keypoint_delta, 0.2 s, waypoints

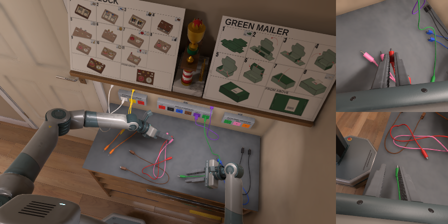R 159 1213 349, -71 70 8, 13 2 99, 30. L 55 1219 578, 75 66 0, 50 -57 -65, 11. Base. Camera 1285, 4 85 52, 100 -4 0

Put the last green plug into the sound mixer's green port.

R505507529505502487496500488 L500500500494507507505494493 B500500500
